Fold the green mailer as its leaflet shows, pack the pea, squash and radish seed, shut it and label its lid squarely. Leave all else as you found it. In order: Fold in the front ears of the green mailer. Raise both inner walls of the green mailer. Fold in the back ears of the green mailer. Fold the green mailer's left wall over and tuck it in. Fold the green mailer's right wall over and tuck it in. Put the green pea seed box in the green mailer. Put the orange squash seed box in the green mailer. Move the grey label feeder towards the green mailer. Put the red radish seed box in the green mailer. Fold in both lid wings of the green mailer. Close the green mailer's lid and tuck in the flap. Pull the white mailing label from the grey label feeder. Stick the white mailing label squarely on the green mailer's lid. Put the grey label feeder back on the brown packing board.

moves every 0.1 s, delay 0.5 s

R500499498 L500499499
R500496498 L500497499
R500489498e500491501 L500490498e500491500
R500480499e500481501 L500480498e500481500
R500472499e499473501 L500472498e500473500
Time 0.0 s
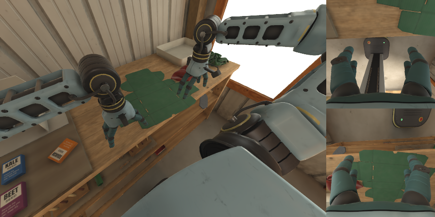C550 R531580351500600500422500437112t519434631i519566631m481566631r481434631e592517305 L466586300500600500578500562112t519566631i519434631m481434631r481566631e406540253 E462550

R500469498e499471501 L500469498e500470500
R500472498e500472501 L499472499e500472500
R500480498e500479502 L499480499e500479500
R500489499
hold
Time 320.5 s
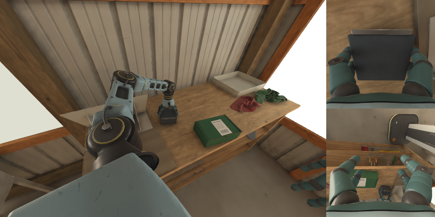C541 R602591275481598505416486448085t519449631i519551631m481551631r481449631e598538197 L506641396501599490401500489112t519568629i519434630m481433630r481570628e456556351 E560542

hold
hold
hold
hold
Lr500457506
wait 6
L500500499
L500498499t500468506r500458506
L500497499
L500495499
L500494498
L500492498
L500491498t500467506i500547504r500460506
L500489498
L500486498
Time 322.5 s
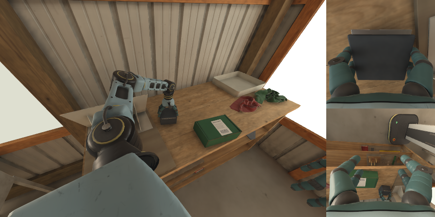C541 R602591275481598505416486448085t519449631i519551631m481551631r481449631e598538197 L506641396501599490401500489112t519568629i519434630m481433630r481569628e456555351 E560542

L500484498t500470506r500453506
L501483497
L500483497
hold
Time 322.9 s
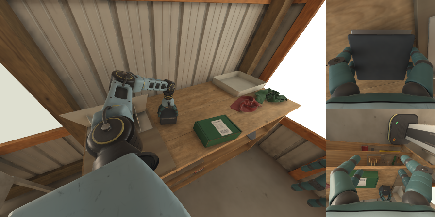C542 R602591274481598505416486448085t519449631i519551631m481551631r481449631e598538195 L506640395501599490401500489112t519568629i519434630m481433630r481569628e454555350 E560542

L500482498
L500484498
hold
hold
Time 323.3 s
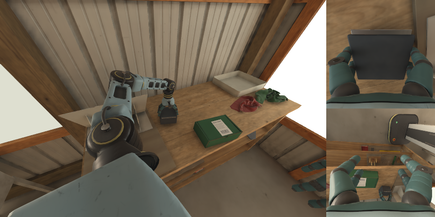C542 R602590274481598505416486448085t519449631i519551631m481551631r481449631e598538195 L506638395501599489401500489112t519568629i519434630m481433630r481569628e454555349 E560542

hold
hold
hold
L500491497
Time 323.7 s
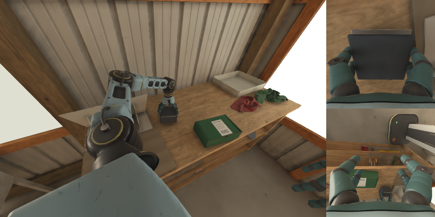C542 R602591274481598505416486448085t519449631i519551631m481551631r481449631e598538195 L506636395501599489401500489112t519568629i519434630m481433630r481569628e453555349 E560542

L500490496
hold
hold
L499491497
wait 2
L499486498501508500500
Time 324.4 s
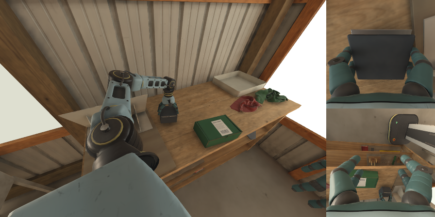C542 R602591274481598505416486448085t519449631i519551631m481551631r481449631e598538194 L506636395501599489401500489112t519568629i519434630m481433630r481569628e453555349 E560542

L500480498501516500500
L500476498501522500500
L500477498500525500500
L500480498500526500500
L500482498500527501500
L500484499501527501500
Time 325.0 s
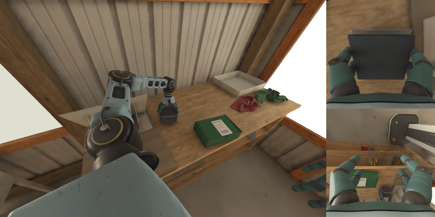C542 R602591274481598505416486448085t519449631i519551631m481551631r481449631e598538194 L506635395501599489400500495112t519568629i519434630m481433630r481569629e453554349 E560542

L500485499501526500500
L500486499501526500500
L499487499501526500500
L499488499501527500500
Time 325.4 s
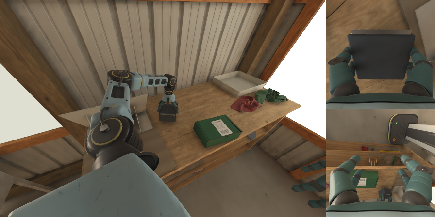C542 R602591274481598505416486448085t519449631i519551631m481551631r481449631e598538195 L506631395499599489402501519112t519568629i519434630m481433630r481569629e453554349 E560542

L498488500501527500500e507497502
L498488500500526500500e507497501
L498487501501526500500e507497501
L498487501501526500500e506497501
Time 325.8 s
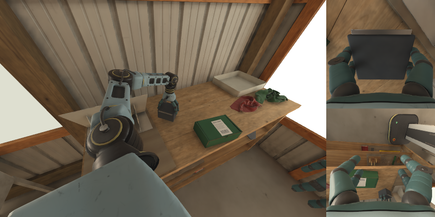C542 R602591274481598505416486448085t519449631i519551631m481551631r481449631e598538194 L506629396495599490411500545112t519568629i519434630m481433630r481569629e454554349 E560542

L498487502501527500500e505497501
L498487502501527500500e505498502
L497487503501526500500e505498501
L497487503501526500500e504498502
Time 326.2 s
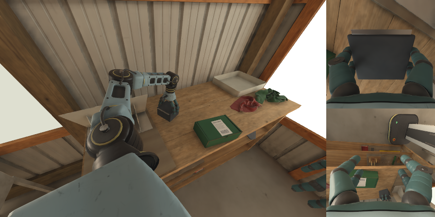C542 R602591274481598505416486448085t519449631i519551631m481551631r481449631e598538194 L506628396493599492427500569112t519568629i519434630m481433630r481569629e454553349 E560542

L497487504501526500500
L497487505501526500500
L496487505501526500500
L496487506500526500500
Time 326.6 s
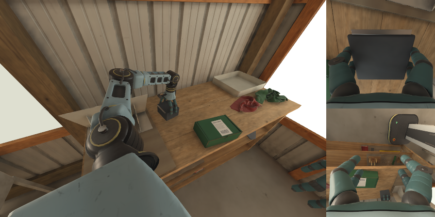C542 R602591274481598505416486448085t519449631i519551631m481551631r481449631e598538194 L505627398491599495453500588112t519568629i519434630m481433630r481569629e455553349 E560542

L496487507500527499500
L495486508500527499500
L495486509501527499500
L493486509501526500500
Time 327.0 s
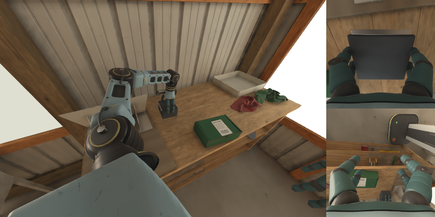C542 R602591274481598505416486448085t519449631i519551631m481551631r481449631e598538194 L504626400489599497476500597112t519568629i519434630m481433630r481569629e455552349 E560542

L493486510501526500500
L492485512501526500500
L491485513501526500500
L490484515501526500500
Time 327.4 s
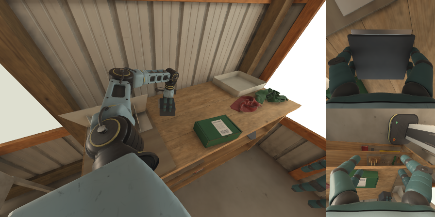C542 R602591274481598505416486448085t519449631i519551631m481551631r481449631e598538194 L503624403490599500504501600112t519568629i519434630m481433630r481569628e455552349 E560542

L489485516501526500500
L488484518501527500500
L486484519501527500500
L483483522501527500500
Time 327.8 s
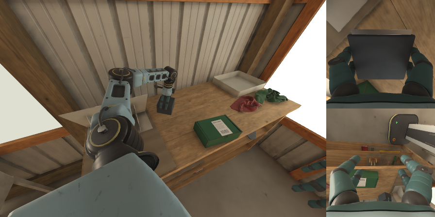C542 R602591274481598505416486448085t519449631i519551631m481551631r481449631e598538194 L501623408490599503532501595112t519568629i519434630m481433630r481569629e455552349 E560542

L478482524501526500500
L472482528501525500500
L467482530501523500500
L461483530501521500500
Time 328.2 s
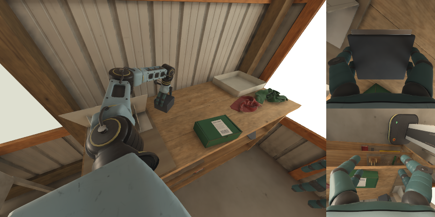C542 R602591274481598505416486448085t519449631i519551631m481551631r481449631e598538194 L497621414491599505557501582112t519568629i519434630m481433630r481569629e456552349 E560542

L455484526501517500500
L449487518501514500500
L444490509501510500500
L441494498501506500500
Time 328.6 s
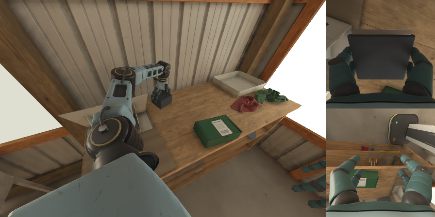C542 R602591274481598505416486448085t519449631i519551631m481551631r481449631e598538194 L491618422493599507578501563112t519568629i519434630m481433630r481569629e459552350 E560542

L439497489
L439499482
L439500478
L440501476
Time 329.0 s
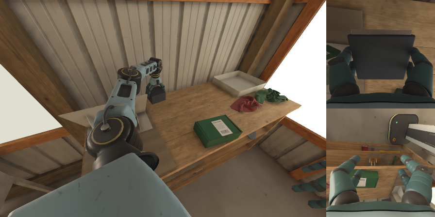C542 R602591274481598505416486448085t519449631i519551631m481551631r481449631e598538194 L478616431495600508588500547112t519568629i519434630m481433630r481569629e463553350 E560542

L441502475500500500500
L441502474e465509481
L441502473
L441501472
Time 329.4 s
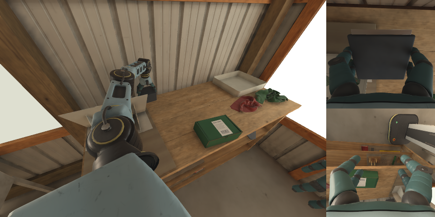C542 R602591274481598505416486448085t519449631i519551631m481551631r481449631e598538194 L457619430495599509590500543112t519568629i519434630m481433630r481569629e450554347 E560542

L443501471
L444499472
L445498472
L447497473
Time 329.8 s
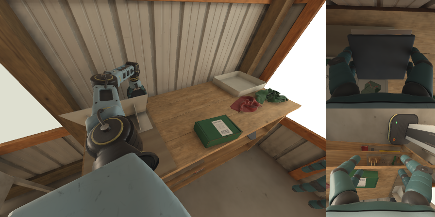C542 R603591274481598505416486448085t519449631i519551631m481551631r481449631e598538194 L439622424495599509590500543112t519568629i519434630m481433630r481569629e436556341 E560542

L448496473
L449495474
L451495475e489503487
L454495475e491504489
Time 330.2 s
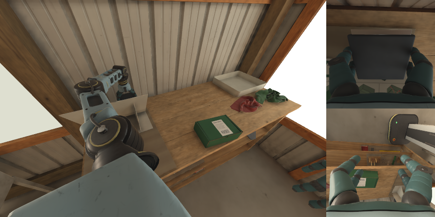C542 R603590274481598505416486448085t519449631i519551631m481551631r481449631e599538194 L424624417496599509590500543112t519568629i519434630m481433630r481569629e427559334 E560542

L457495476e493504491
L461494477
L464494479
L468493481
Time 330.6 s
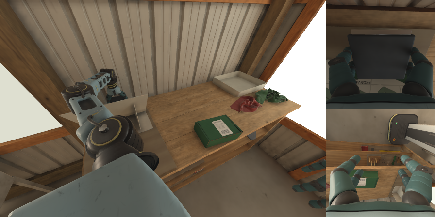C542 R603590274481598505416486448085t519449631i519551631m481551631r481449631e599538195 L408626410496599509590500543112t519568629i519434630m481433630r481569629e422559328 E560542

L470493482
L473492482
L475492483
L482491486
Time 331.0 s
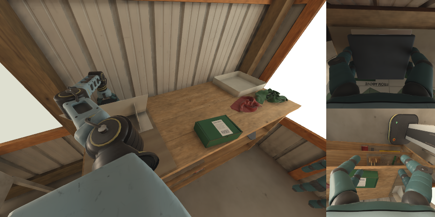C542 R603591274481598505416486448085t519449631i519551631m481551631r481449631e599539195 L395627404496599509590500543112t519568629i519434630m481433630r481569629e419561325 E560542

L490491490
hold
hold
hold
